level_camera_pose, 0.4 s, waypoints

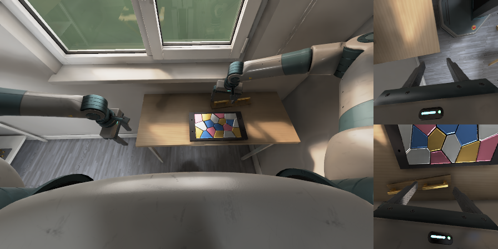R 226 624 504, 4 98 21, -98 0 17, 118. L -317 611 252, 0 100 0, -2 0 -100, 72. Base. Camera 700, 0 88 47, 100 0 0
R556656376504598521402500517118 L421653313500600500498500400072 B500500500

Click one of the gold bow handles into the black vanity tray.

R556656379497597524401500486118
